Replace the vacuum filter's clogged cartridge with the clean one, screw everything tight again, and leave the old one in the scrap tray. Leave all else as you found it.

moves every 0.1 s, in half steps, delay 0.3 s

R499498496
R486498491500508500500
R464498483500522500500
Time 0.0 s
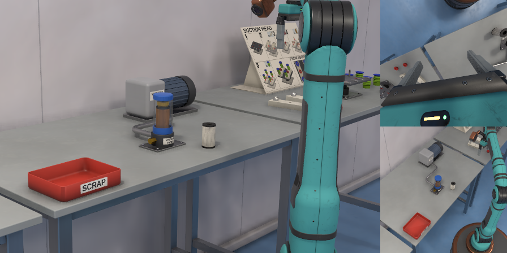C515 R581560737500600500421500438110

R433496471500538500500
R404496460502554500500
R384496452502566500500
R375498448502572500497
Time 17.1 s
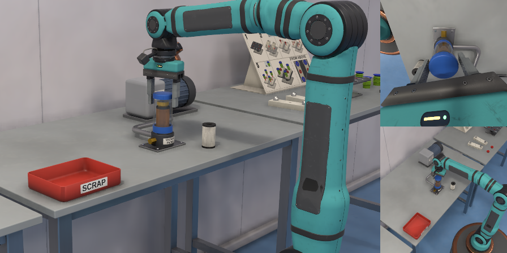C515 R482599697500600500421499561068

R500498500500478500500
R502498500500440500500
R502496500500404500500
R502496500500378500500
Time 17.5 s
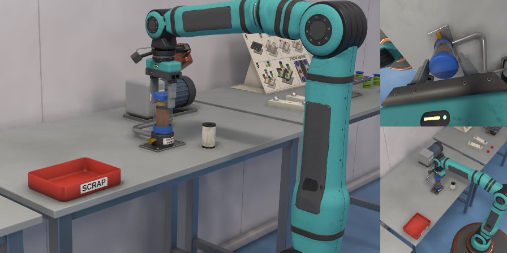C515 R482599697500600500434500575058

R502496500500364500492
R502496500500360500500
R502496500500360500500
R502496500500358500500
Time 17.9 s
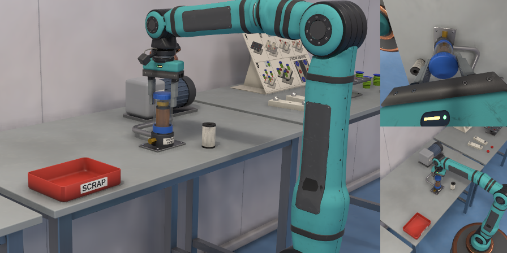C515 R482599697500600500402500521057

R502496500500358500500
R502496500500358500500
R502496500500358500500
R502496500500358500500
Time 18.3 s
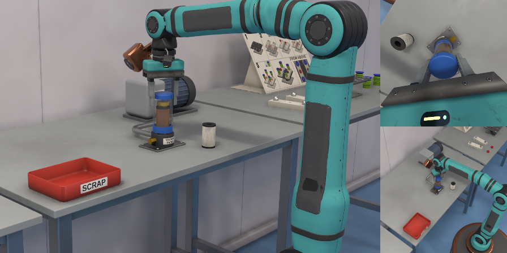C515 R482599697500600500418500443057

R502496500500360500500
R502496498500360500500
R502498498500360500500
R502498498500358500500
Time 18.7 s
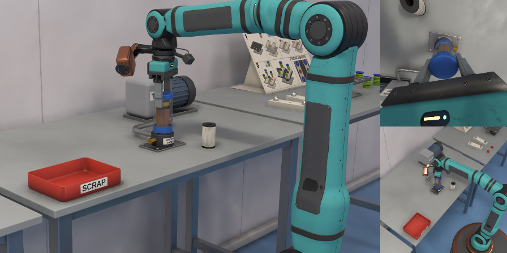C515 R482599697500600500487500401057

R502498498500358500500
R502498498500358500500
R502498498500358500500
R502498498500358500500
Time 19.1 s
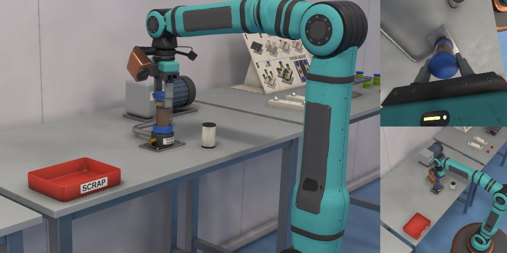C515 R482599697500600500564500423057

R502498498500360500500
R502498498500364500500
R502498498500384500500
R502498498500412500500
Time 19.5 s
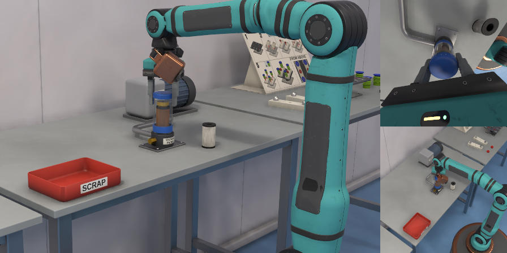C515 R482599697500600500600500495057

R502498498500446500500
hold
hold
hold
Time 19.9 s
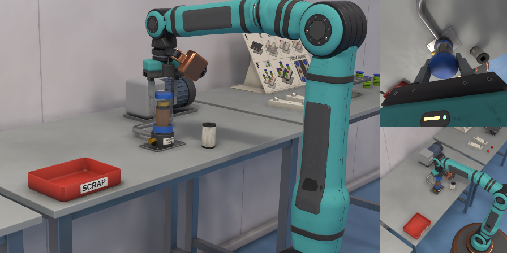C515 R482599697500600500587500550057

hold
R502498498500530500511
R502498498500564500500
R502498498500600500500
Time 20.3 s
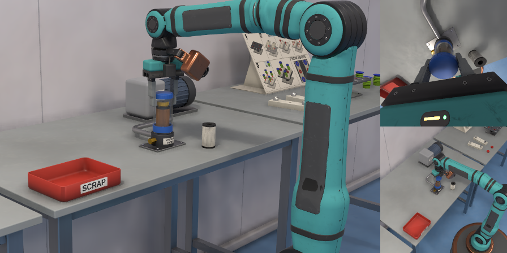C515 R482599697500600500585500553057

R502498500500622500500
R502498500500634500500
R502498500500640500500
R502498498500642500500
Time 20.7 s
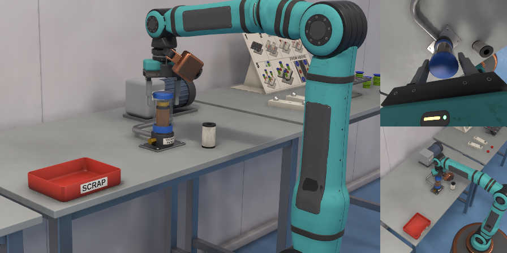C515 R482599697500600500600500509068

R502498498500642500500
R502498498500642502500
R502496500502640502500
R502496500502640502500
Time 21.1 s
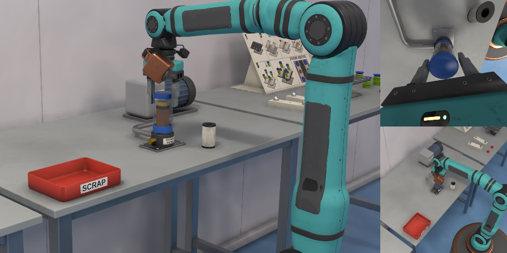C515 R482599697501600500574499433068

R502498500500640500500
R502498498500642500500
R502498498500642500500
R502498498502642502500
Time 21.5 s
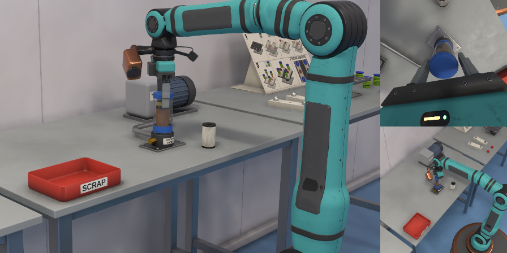C515 R482599697500600500501500400068

R502498498502640502500
R502498500502640500500
R500498500500640500500
R500498500500642500500
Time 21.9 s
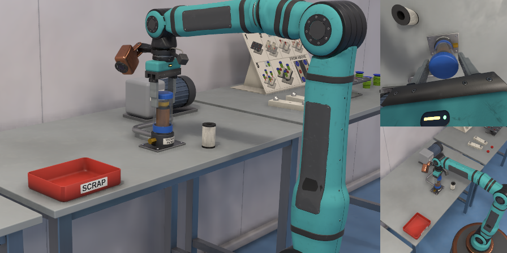C515 R482599697500600500427500432068

R502498498502642500500
R502496498502642500500
R502498498502636500500
R500498498500616500500
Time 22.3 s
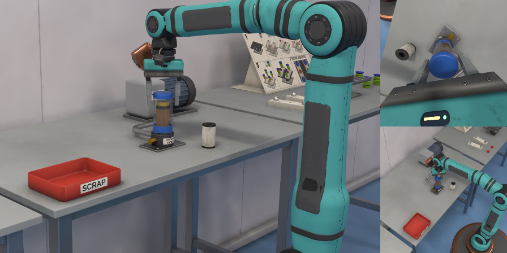C515 R482599697500600500400500507068

R502498500500588500500
R502498500500552500500
R502498500500520500482
R502498498500478500500
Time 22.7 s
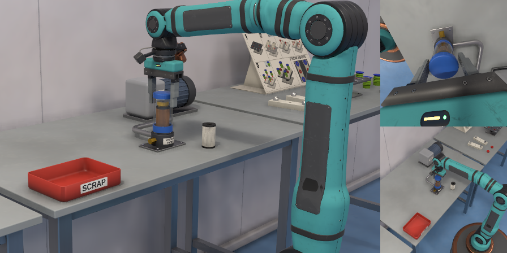C515 R482599697500600500429500570068

R502496498500440500500
R502496498500402500500
R502496498500378500492
R502496498500364500500
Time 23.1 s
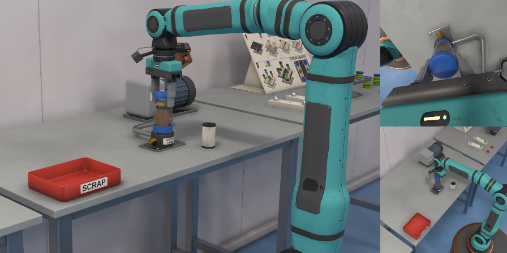C515 R482599697500600500427500568057

R502496498500360500500
R502494498500358500500
R502494498500358500500
R502494498500358500500
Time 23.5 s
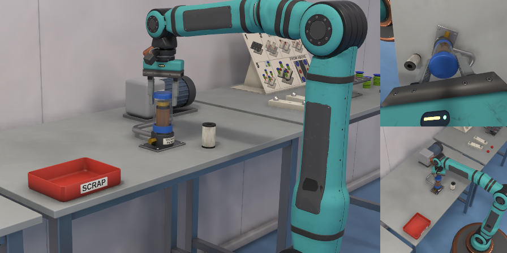C515 R482599697500600500400500501057

R502494498500360500500
R502494498500360500500
R502494498500360500500
R502492498500358500500
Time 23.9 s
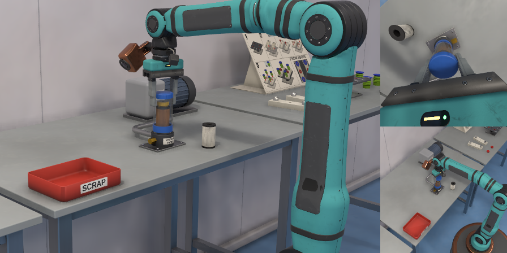C515 R482599697500600500432500427057

R502492498500358500500
R502492500500358500500
R502492500500358500500
R502492500500360500500
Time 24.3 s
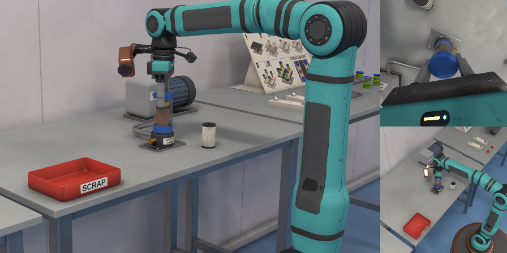C515 R482599697500600500507500400057

R502492500500360500500
R502492500500360500500
R502492500500358500500
R502492500500358500500
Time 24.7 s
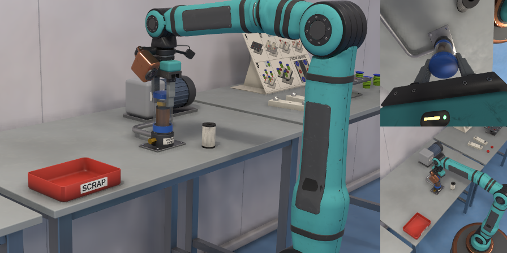C515 R482598697500600500578500438057

R502492500500362500500
R502492500500384500500
R502492500500412500500
R502492500500448500500
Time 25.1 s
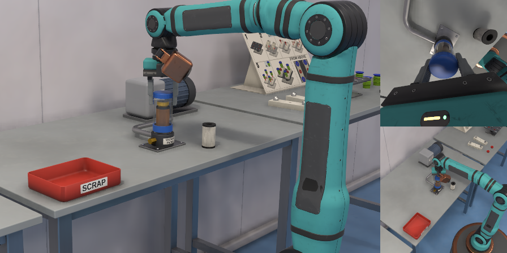C515 R482598697500600500599500515057

R500498498500474500500
R500498498
hold
hold
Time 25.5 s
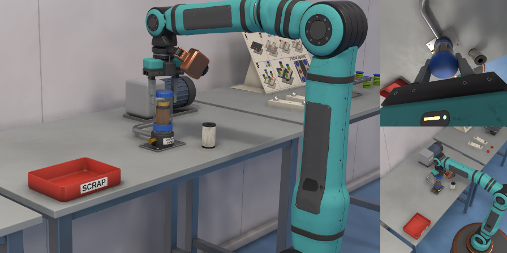C515 R482598697500600500585500552057

hold
R502478500500514500500
R502456500500532500500
R502426498500566500500
R502408498500596500500
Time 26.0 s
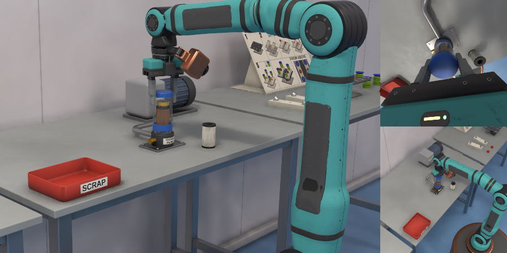C515 R482597697500600500586500552057

R502394498500618500500
R501392496500624500500
R499406484500622502500
R493426465500614502500
